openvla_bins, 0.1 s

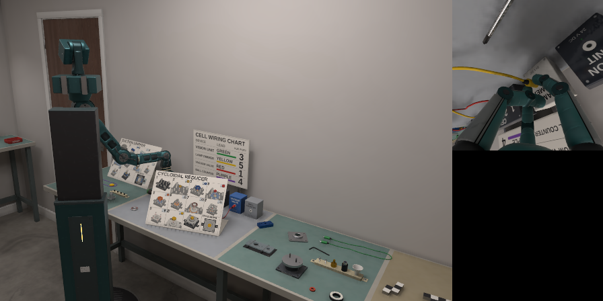R -303 244 2302, 42 69 58, 30 -71 64, 17, tips 0 22 125, 16 9 157, -8 5 151. Base. Camera 1805, 3 -96 -28

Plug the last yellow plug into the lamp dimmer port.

129 131 129 128 127 128 2 128 128 128 128 128 128 128 128 128 128 128 128
